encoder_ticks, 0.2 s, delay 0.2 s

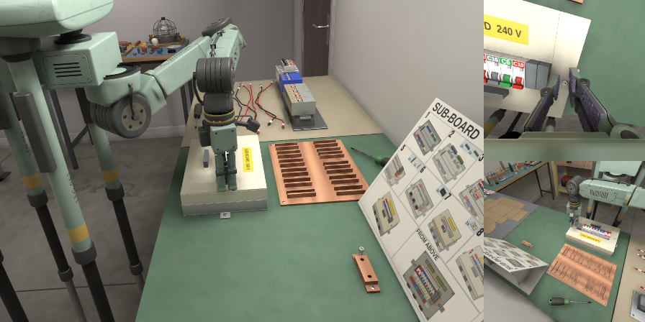R joints -47 108 73 142 -115 -87 71, 472 -134 81, -1 0 -100, 22 -97 -1, 16. Torso joints 616. Base. Camera 521 -891 527, -1 88 -47, 100 -2 -6
1511,3274,2874,3658,742,1062,2854,16,616,0,0,2048

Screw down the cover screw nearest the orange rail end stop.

1497,3280,2867,3668,735,1066,2302,16,614,0,0,2048
